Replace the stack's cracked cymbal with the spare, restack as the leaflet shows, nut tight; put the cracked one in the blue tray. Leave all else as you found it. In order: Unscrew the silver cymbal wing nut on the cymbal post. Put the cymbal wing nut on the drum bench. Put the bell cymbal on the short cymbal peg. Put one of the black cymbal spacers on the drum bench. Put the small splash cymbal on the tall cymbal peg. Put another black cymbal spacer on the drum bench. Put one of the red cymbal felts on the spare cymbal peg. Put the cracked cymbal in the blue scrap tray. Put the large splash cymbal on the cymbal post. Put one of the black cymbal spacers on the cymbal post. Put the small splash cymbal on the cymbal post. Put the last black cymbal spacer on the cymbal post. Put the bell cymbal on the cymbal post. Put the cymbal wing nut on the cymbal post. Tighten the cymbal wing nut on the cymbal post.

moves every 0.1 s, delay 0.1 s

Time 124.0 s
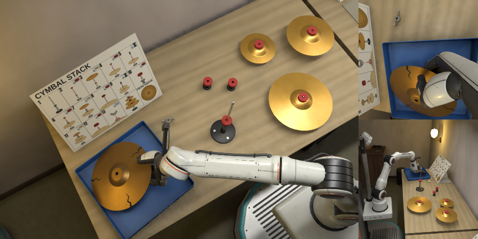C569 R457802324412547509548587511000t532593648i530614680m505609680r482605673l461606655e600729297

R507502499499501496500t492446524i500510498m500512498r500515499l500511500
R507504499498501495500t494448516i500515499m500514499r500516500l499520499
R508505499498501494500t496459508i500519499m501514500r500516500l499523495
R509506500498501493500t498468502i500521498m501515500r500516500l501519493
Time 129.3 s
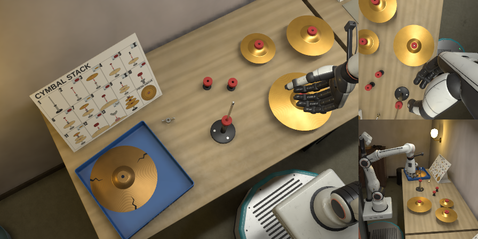C569 R593750372423564505564577503042t522535676i530598678m506598678r483599672l461602655e654718270

R548519521501500502500
R547524521
R544529519501501501500
R541534518501501502500
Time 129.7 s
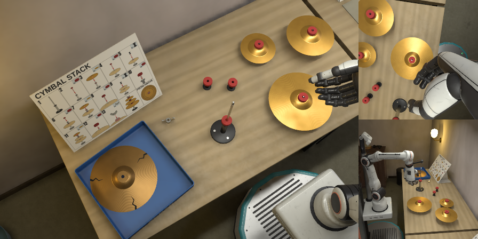C569 R614758380420560505560580504042t522535676i530598678m506598678r483599672l461602655e647717270

R539539517501500502500
R536541515500500501500
R534543514500501501500
R533543514501501501500
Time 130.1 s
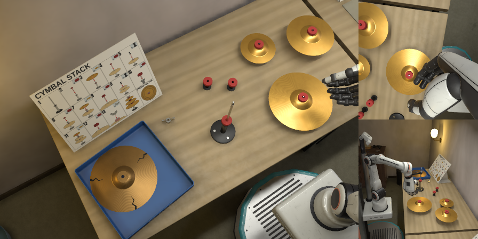C569 R631774387417556505556583505042t522535676i530598678m506598678r483599672l461602655e644716276

R533544514501500501500
R532544514501500501500
R532545514500501501500
R532544513500501501500
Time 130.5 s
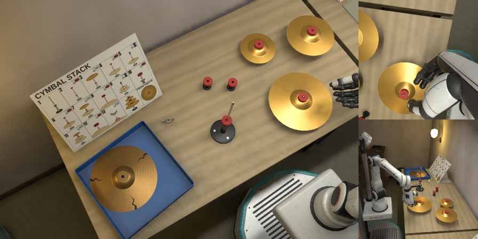C569 R645793393415553504553585507042t522535676i530598678m506598678r483599672l461602655e645715287

R530541512501501501500
R526536510501501501500
R518526508
R512517506
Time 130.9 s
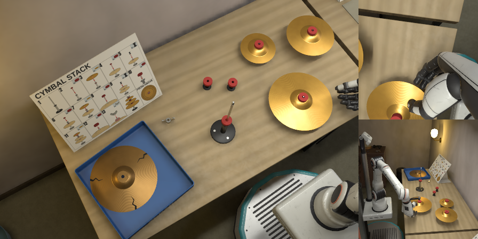C569 R657810397413549504550587507042t522535676i530598678m506598678r483599672l461602655e652716300

R506507503500501499500
hold
R500500500
hold
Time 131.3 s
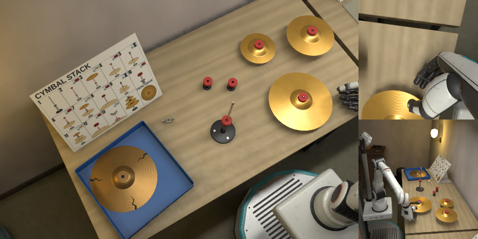C569 R661815399413549505550587507042t522535676i530598678m506598678r483599672l461602655e654716303

hold
hold
R499500499
R498500499
hold
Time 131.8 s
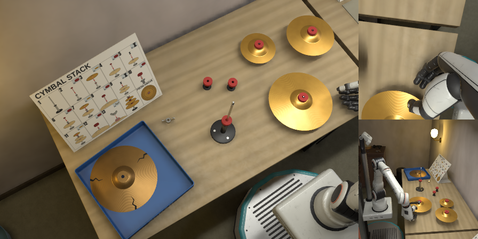C569 R661815399413550505550586507042t522535676i530598678m506598678r483599672l461602655e654716303

hold
hold
R490504500
R479508500
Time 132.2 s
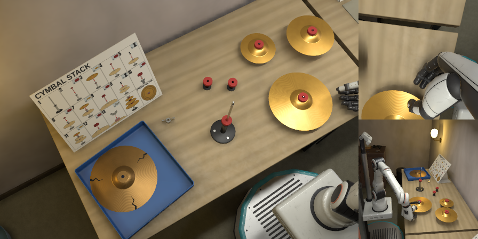C569 R660815399414550505550586507042t522535676i530598678m506598678r483599672l461602655e653716303

R474507501500500501500
R475503501501500502500
R478499501501500506500
R481496501501500510500
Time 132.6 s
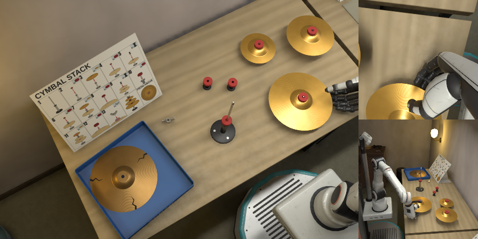C569 R649818399412548505548588507042t522535676i530598678m506598678r483599672l461602655e652716302

R483495502501500513500
R484494502502500514500
R484494501502500514500
R485494501502500513500
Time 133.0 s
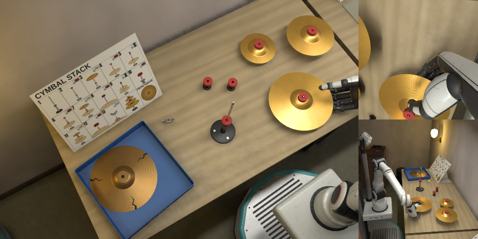C569 R641815400405530506530595509042t522535676i530599678m506598678r483599672l461602655e653716304

R488496501501500510500
R492497501501500507500
R496498500501500504500
hold
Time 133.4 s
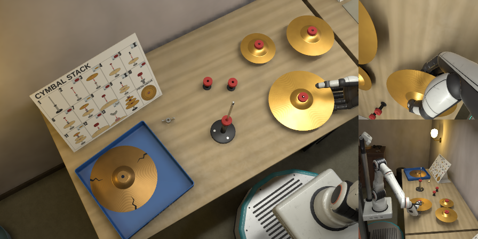C569 R636812401402517506518598511042t522535676i530599678m506598678r483599672l461602655e655717307

hold
Rt501510501i500499501
Rt501518499
Rt504531490i500498500
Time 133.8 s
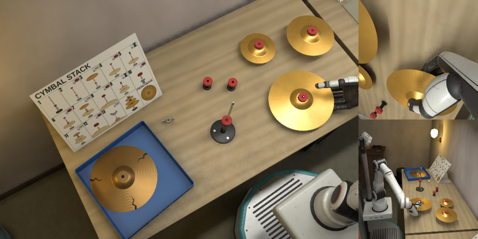C569 R636812401402516506517598511037t522540677i530599679m506598678r483599672l461602655e655717307

Rt505531488
Rt506530486
Rt506527482
Rt506525480
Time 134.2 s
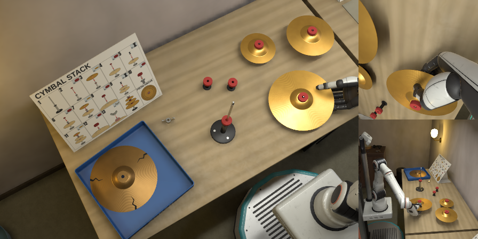C569 R636812401402516506517598511000t528579663i530598678m506598678r483599672l461602655e655717307

Rt505524479
Rt504522477m500499499
Rt503521476m500498499
R500499500t502519479i500489499m500496499
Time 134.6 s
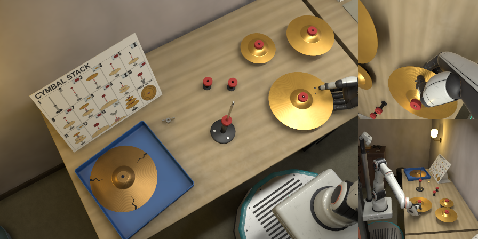C569 R636812401402517506517598511000t533595649i530608679m506603679r483600673l461602655e655717307

Rt501516483i500490499r500499500
R500500500500500501500
R501498499501500504500
R502495498502500507500
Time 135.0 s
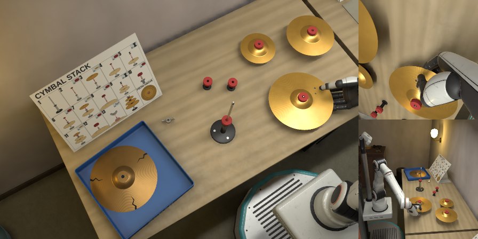C569 R636812401401515506515598512000t533597647i530609679m505604679r482601673l461602655e655717308

R502485497502500506500
R500474498501500504500
R495464497
R488460495500499501500
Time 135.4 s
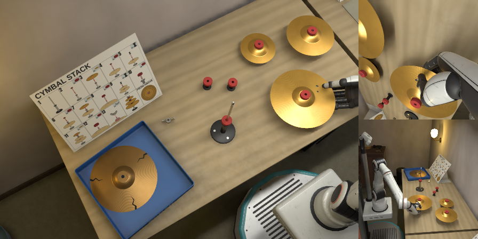C569 R636804400401508507509599514000t532598646i530611680m505606679r482602673l461602655e655717306

R479458491499497501500
R473458489499497502500
R469456488500497502500
R469455487500496502500
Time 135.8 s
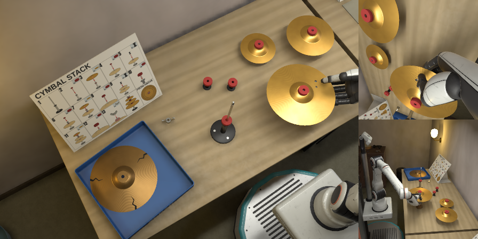C569 R627786397400508505509599514000t532598646i530611680m505606679r482602673l461602655e649715295

R470456487500496501500
R470457488500496502500
R469456488500496502500
R469457487
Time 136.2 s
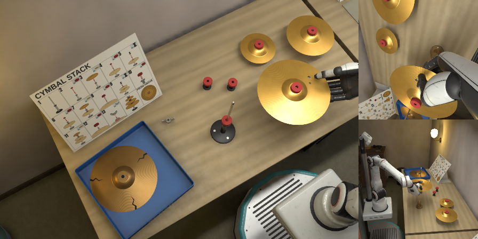C569 R613767391400508500508599514000t532598646i530611680m505606679r482602673l461602655e645715284

R468457487500497502500
R467459488500496502500
R463462487500496502500
R460468486499496501500
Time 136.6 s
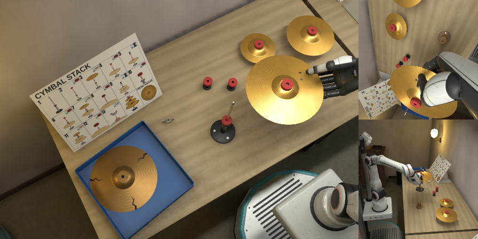C569 R599749386400509496508599515000t532598646i530611680m505606679r482602673l461602655e644716276

R455476486499496501500
R452485487500496502500
R450495487500497502500
R450502487499497502500
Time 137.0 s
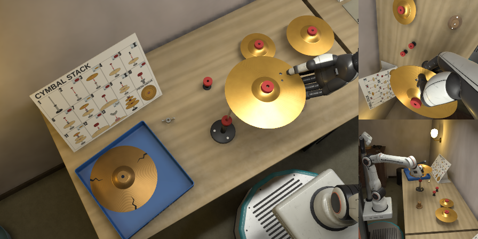C569 R579741380401509490507599516000t532598646i530611680m505606679r482602673l461602655e647717273

R454509489499497501500
R462512492500498501500
R473511495500499501500
R484508497
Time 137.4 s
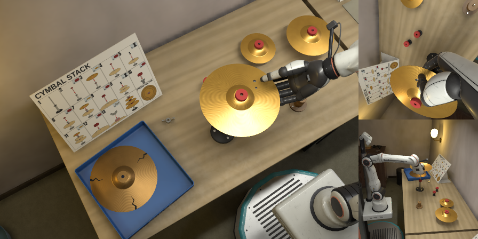C569 R559745375401508486506599516000t532598646i530611680m505606679r482602673l461602655e651717274

R494504499
R499501500
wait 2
R501499501499500501500
R501501500
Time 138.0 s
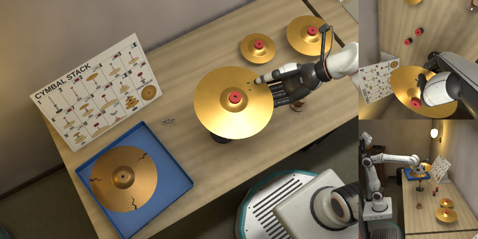C569 R556746375401508486506599516000t532598646i530611680m505606679r482602673l461602655e652717275

R501507500
R500512499500500502500
R500514500
R501513500500500501500
